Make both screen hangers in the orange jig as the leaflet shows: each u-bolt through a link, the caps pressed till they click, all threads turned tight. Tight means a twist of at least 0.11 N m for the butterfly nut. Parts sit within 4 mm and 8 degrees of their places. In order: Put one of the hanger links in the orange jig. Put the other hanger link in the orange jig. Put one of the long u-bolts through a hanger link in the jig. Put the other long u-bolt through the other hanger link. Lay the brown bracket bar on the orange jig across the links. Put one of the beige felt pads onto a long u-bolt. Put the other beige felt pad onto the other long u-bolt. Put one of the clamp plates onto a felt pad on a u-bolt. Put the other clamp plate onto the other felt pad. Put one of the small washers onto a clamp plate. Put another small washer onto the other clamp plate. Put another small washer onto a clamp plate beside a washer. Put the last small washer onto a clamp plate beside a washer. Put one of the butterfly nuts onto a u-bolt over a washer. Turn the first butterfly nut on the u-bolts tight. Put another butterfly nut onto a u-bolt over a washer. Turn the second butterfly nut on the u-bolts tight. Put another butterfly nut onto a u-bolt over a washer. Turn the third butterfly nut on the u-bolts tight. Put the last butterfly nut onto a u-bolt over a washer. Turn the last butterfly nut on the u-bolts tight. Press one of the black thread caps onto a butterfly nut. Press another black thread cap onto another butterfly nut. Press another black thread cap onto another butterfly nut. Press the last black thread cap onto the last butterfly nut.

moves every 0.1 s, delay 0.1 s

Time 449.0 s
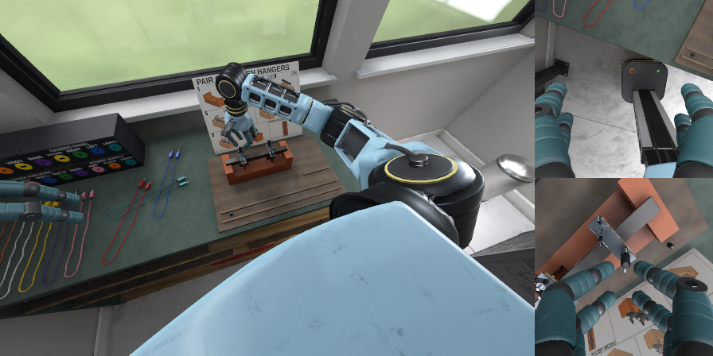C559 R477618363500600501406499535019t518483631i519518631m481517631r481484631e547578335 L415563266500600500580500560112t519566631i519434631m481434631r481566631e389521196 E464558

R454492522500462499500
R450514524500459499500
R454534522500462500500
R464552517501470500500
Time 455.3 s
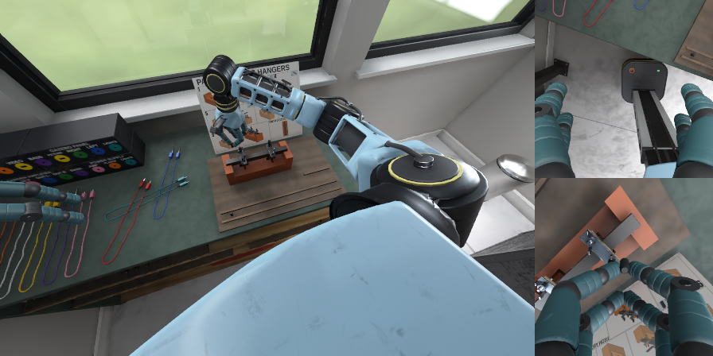C559 R477614358500600502414499551004t518491630i519511630m481505631r481494630e551576336 L415563266500600500580500560112t519566631i519434631m481434631r481566631e389522196 E464558

R522500482498524500500
hold
hold
hold
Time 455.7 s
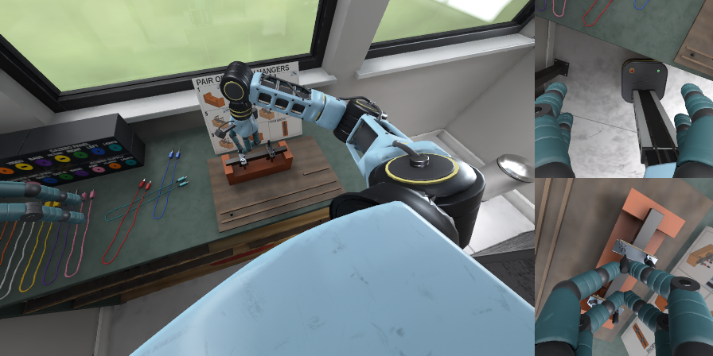C559 R483615352500600501430499571004t518491630i519511630m481505631r481494630e557575335 L415563266500600500580500560112t519566631i519434631m481434631r481566631e389522196 E464558

hold
hold
R500508498
R499516498
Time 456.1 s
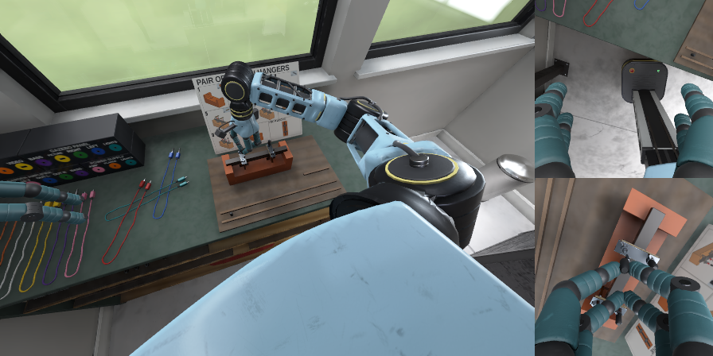C559 R484615352500600500431500572004t518491630i519511630m481505631r481494630e557575335 L415563266500600500580500559112t519566631i519434631m481434631r481566631e389522196 E464558

R499520498
R499518498
R500514499
R501511499
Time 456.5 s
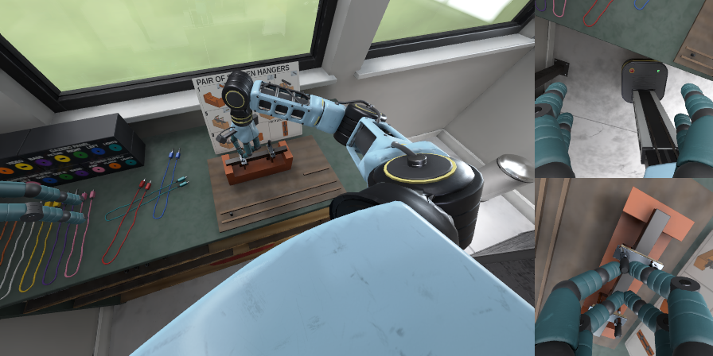C559 R483621352500600500431500572004t518491630i519511630m481505631r481494630e557577334 L415563266500600500580500560112t519566631i519434631m481434631r481566631e389522196 E464558

hold
hold
hold
hold
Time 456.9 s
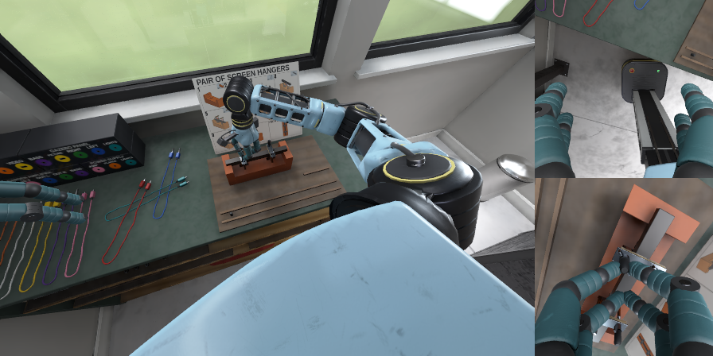C559 R483623352500600500431500572004t518491630i519511630m481505631r481494630e557578334 L415563266500600500580500560112t519566631i519434631m481434631r481566631e389522196 E464558

hold
R501501499t500514493i500477488m500476485r500523486
R502503499t500515493i500476487m500474484r500525485
R502506499
R502507499i500475487
R501509499
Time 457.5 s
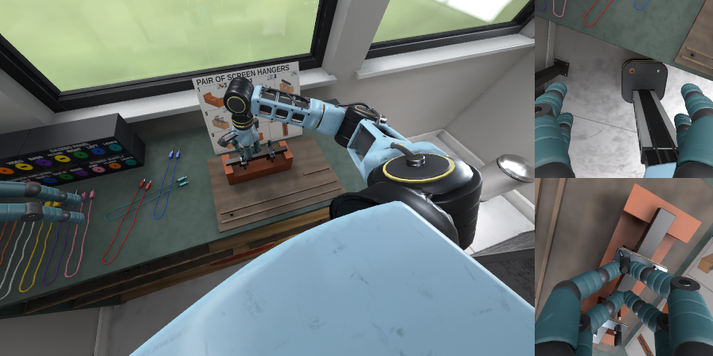C559 R483623352500600500431500572004t518491630i519511630m481505631r481495630e558578334 L415563266500600500580500560112t519566631i519434631m481434631r481566631e389522196 E464558

R501511499
hold
hold
R501509500
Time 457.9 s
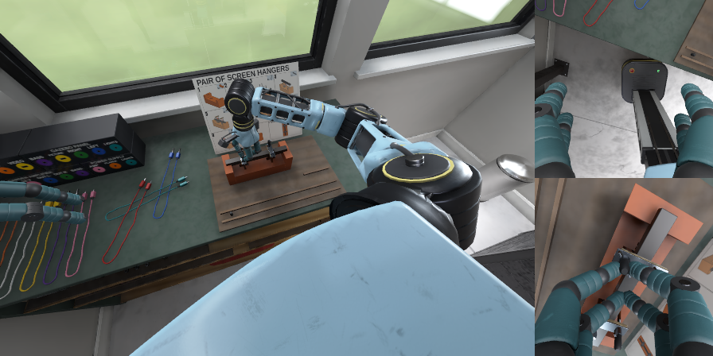C559 R483624352499600500431499572003t518491630i519511630m481505631r481495630e558579334 L415563267500600500580500560112t519566631i519434631m481434631r481566631e388522197 E464558

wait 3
R501506500t500511495i500482491m500480489r500519489
R501503500t500504499i500494498m500493497r500507497
R501501499t500499500i500501500m500501500r500499500
R501499499t500497500i500503500m500503500r500497500
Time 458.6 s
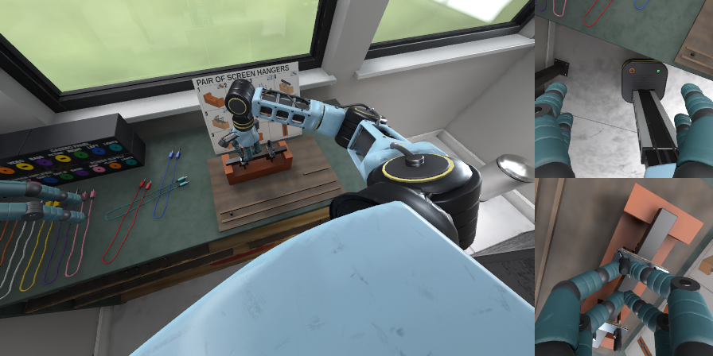C559 R483624352499600500431500572005t518490630i519511630m481505631r481494631e558579334 L415563267500600500580500560112t519566631i519434631m481434631r481566631e388522197 E464558

R501496499t500495500i500505500m500505500r500495500
R501493499t500493501i500507501m500510500r500491500
Ri500507501
Rt500497501i500502501
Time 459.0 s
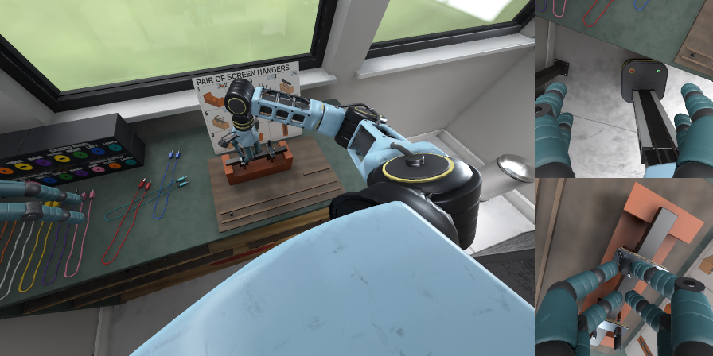C559 R484624351500600500431500572014t518486630i519515630m481510631r481489631e558578333 L415563266500600500580500559112t519566631i519434631m481434631r481566631e389522195 E464558

hold
Ri500498500
Rr500499500
Ri500499500
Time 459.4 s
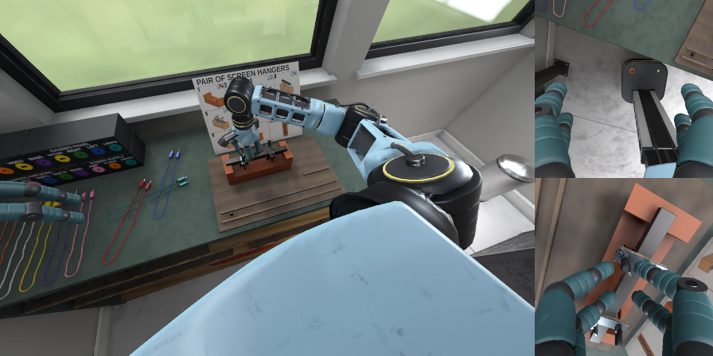C559 R484623352500600500431500572019t518483631i519518631m481517631r481484631e558578334 L415563266500600500580500560112t519566631i519434631m481434631r481566631e389522196 E464558

R501498499
R501492499
R500485498
R497478493500495500500
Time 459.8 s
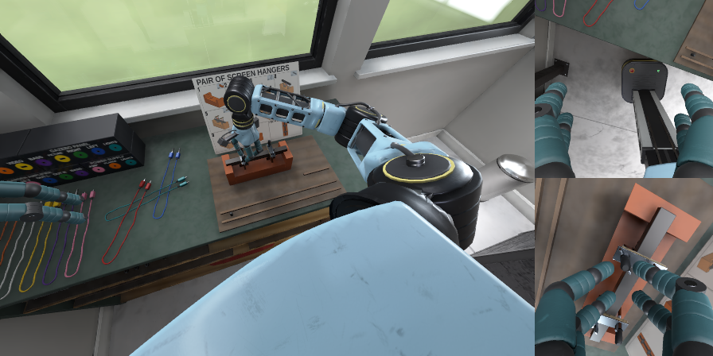C559 R484621352500600500431500572018t518483631i519517631m481517631r481483631e558578334 L415563266500600500580500559112t519566631i519434631m481434631r481566631e389522196 E464558

R493475483500488500500
R486480465500473500500
R480488448500460500500e483494505
R476498436500450499500e477495505
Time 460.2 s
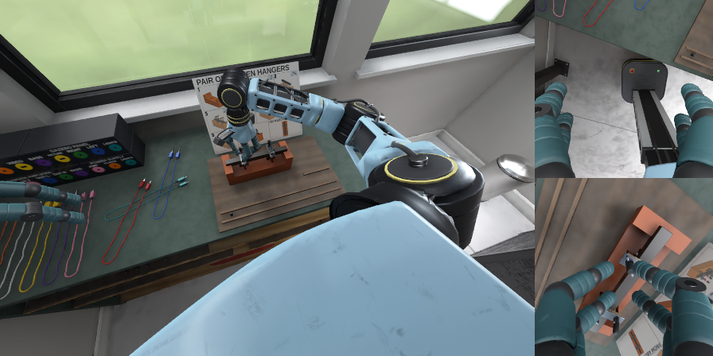C559 R480615343500600500416500555018t518483631i519517631m481517631r481483631e555576335 L415563266500600500580500560112t519566631i519434631m481434631r481566631e389522196 E464558

R474506432500446499500e472499503
R476523436499450499500e472508498
R479539443499456500500
R482552453499463500500
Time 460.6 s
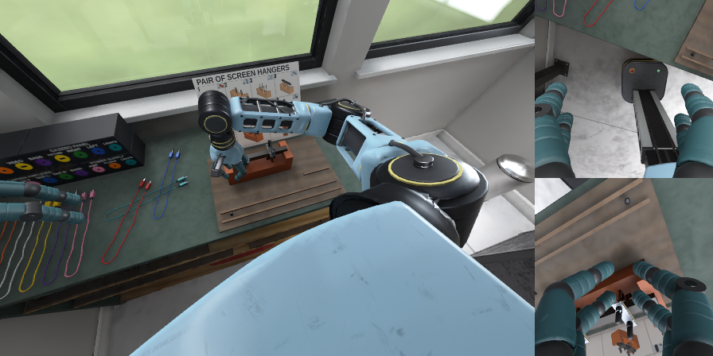C559 R472620324501600501400501504018t518483631i519517631m481517631r481483631e547577335 L415563266500600500580500559112t519566631i519434631m481434631r481566631e389522196 E464558

R486557460499469501500
R489552468499475501500
R492541476500482501500
R496526485500489501500
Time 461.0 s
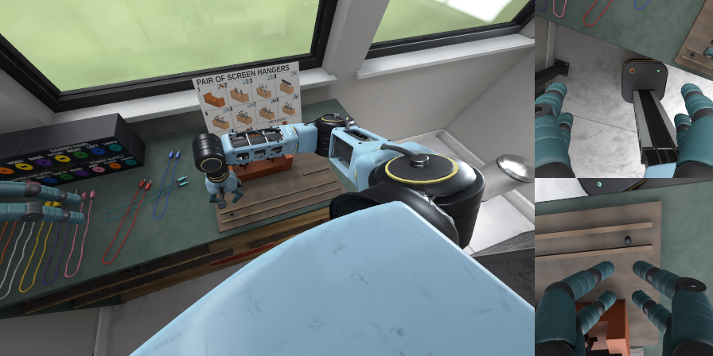C559 R468635314501600500403501477018t518483631i519517631m481517631r481483631e543583333 L415563266500600500580500560112t519566631i519434631m481434631r481566631e389522196 E464558

R498513492
hold
R500501499500499500500
hold
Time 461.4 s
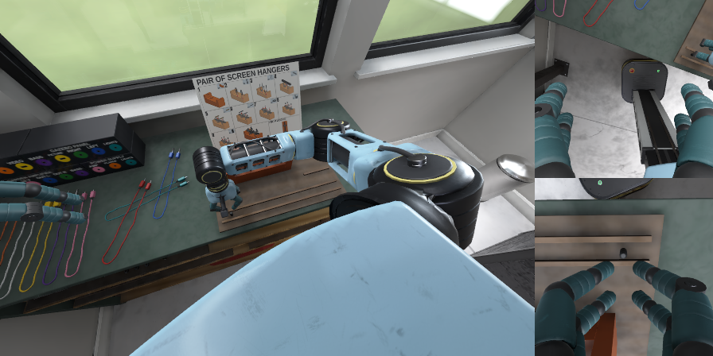C559 R467640311500600500405500470018t518483631i519517631m481517631r481483631e541585331 L415563266500600500580500560112t519566631i519434631m481434631r481566631e389522196 E464558

hold
R501508500
R502517500
R502525499
R502528499
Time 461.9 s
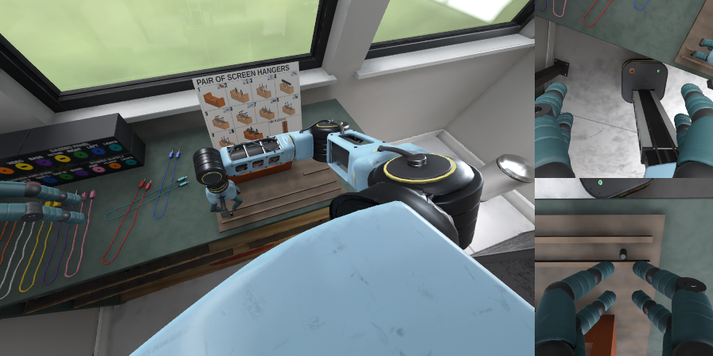C559 R467642311500600500405501469018t518483631i519517631m481517631r481483631e541586331 L415563266500600500580500560112t519566631i519434631m481434631r481566631e389522196 E464558

R501524499
R501518500500500501500
R501511500
hold
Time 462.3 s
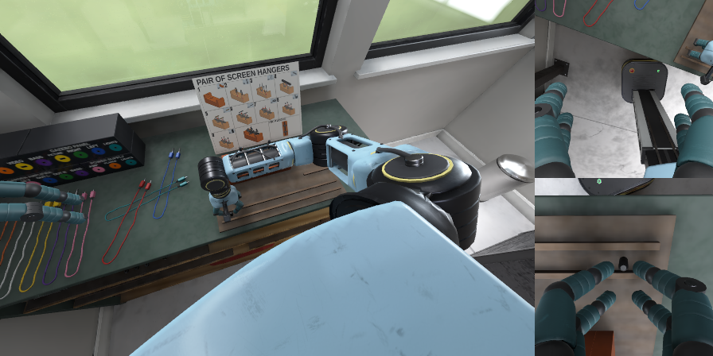C559 R467650311501600500405501469018t518483631i519517631m481517631r481483631e541588329 L415563266500600500580500560112t519566631i519434631m481434631r481566631e389522196 E464558

hold
hold
Rt500505500i500496500m500495500r500505500
hold
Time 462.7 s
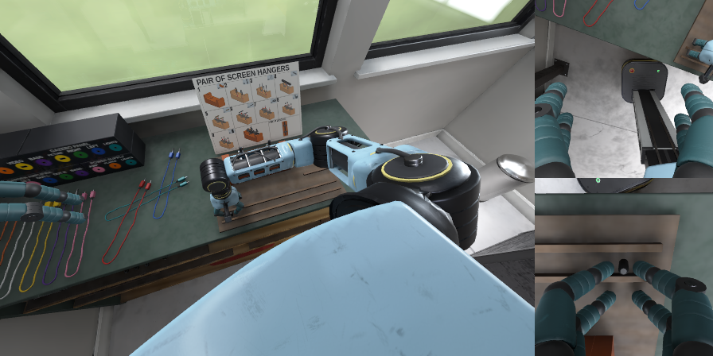C559 R467651311500600500405500469017t518483631i519516631m481516631r481484631e542589329 L415563266500600500580500560112t519566631i519434631m481434631r481566631e389522196 E464558

Rt500505500i500496500m500495500
Rt500505500i500496500m500495500r500505500
Rt500505500i500496500m500495500r500505500
Rt500501500i500500501m500495500
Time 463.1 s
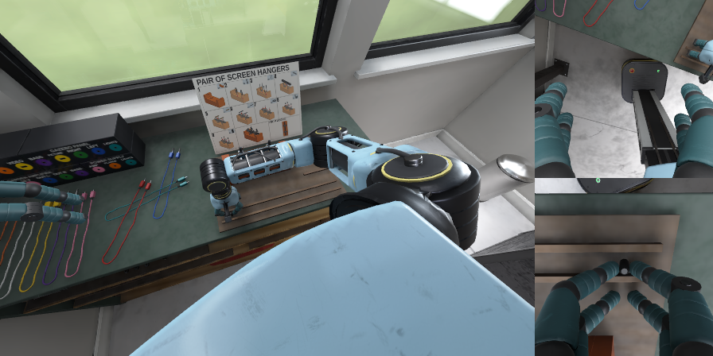C559 R467651311500600500405500469008t518489631i519513631m481510631r481490631e542589329 L415563266500600500580500560112t519566631i519434631m481434631r481566631e389522196 E464558

Rm500495500r500505500
Ri500500499m500495500r500505500
Rt500505498i500493497m500496498r500504498
Rt500510496i500486494m500489494r500510494
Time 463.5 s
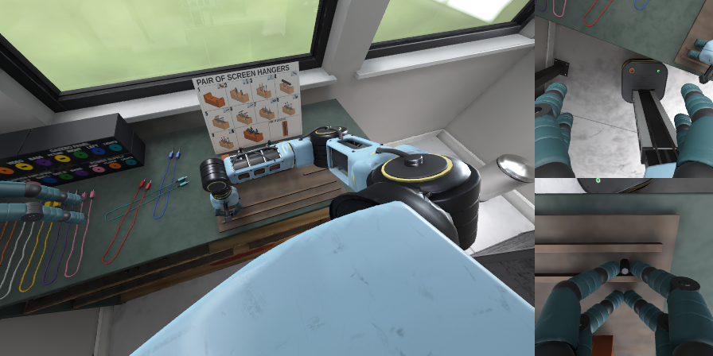C559 R467651311500600500405500469008t518489631i519513631m481506632r481493631e542589329 L415563266500600500580500560112t519566631i519434631m481434631r481566631e389522196 E464558

Rt500514494i500480491m500483490r500516490
Ri500479491m500482490r500517491
hold
hold
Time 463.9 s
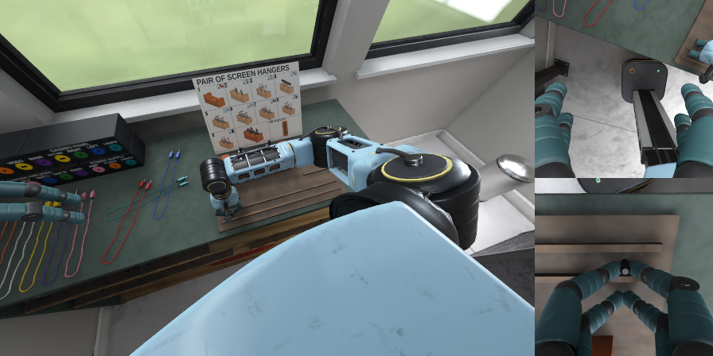C559 R467651311500600500405500469005t518491631i519512631m481505630r481494630e542589329 L415563266500600500580500559112t519566631i519434631m481434631r481566631e389522196 E464558

Ri500480490
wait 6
R502500500
hold
hold
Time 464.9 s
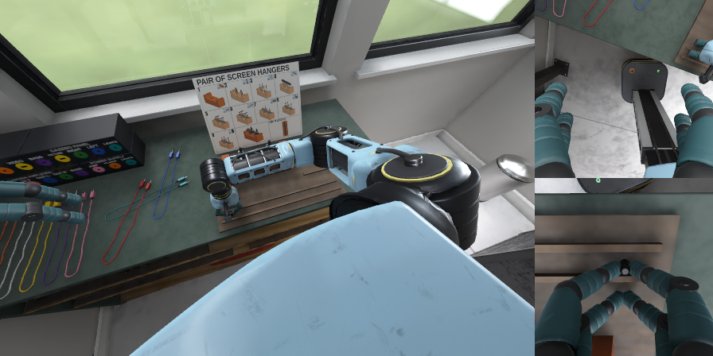C559 R468651311500600500405500469005t518491631i519512631m481505630r481494630e542589329 L415563266500600500580500560112t519566631i519434631m481434631r481566631e389522196 E464558

hold
hold
R501493499
R501486500
R505473504500503500500
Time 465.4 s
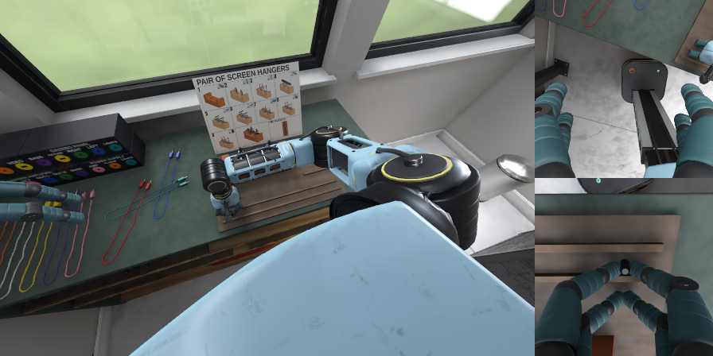C559 R468650311500600500405500469005t518491631i519512631m481505630r481494630e542588329 L415563266500600500580500560112t519566631i519434631m481434631r481566631e389522196 E464558

R509462509500507500500
R516452518500512500500
R523446525500516500500
R527442530500519500500
